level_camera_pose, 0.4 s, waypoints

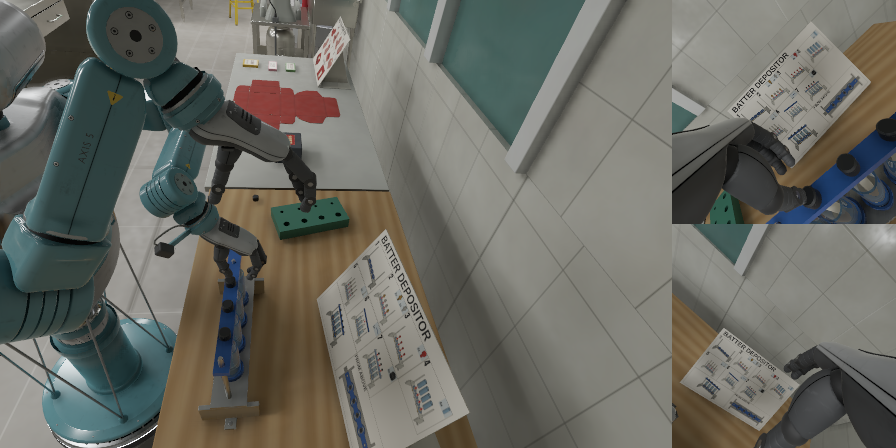R -66 315 371, 0 100 0, 100 0 10, 96, tips 15 -12 123, 21 106 124, 4 106 125. L -133 604 470, -1 100 0, -99 -1 -12, 27, tips 15 -25 125, 24 -67 125, 7 -67 125. Base. Camera 856, 8 69 72, 99 -11 0
R483579343500600500600500510096t500500500i500500500m500500500 L467651367499600500401499488027t500500500i500500500m500500500 B500500500

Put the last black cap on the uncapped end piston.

R483578343500600500600500510096 L468645384499600500401499488034t500503499i500496500m500496500
